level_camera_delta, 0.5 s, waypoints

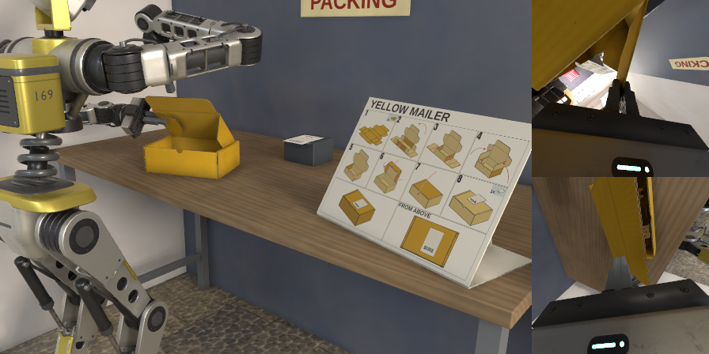R -277 185 1510, 14 92 37, -33 39 -86, 0. L -315 289 1577, 95 5 -31, 25 -74 63, 6. Base. Camera 438, 0 29 96, 100 1 0

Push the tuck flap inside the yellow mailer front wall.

R492524479500500500501 L500500500500500500498 B500500500
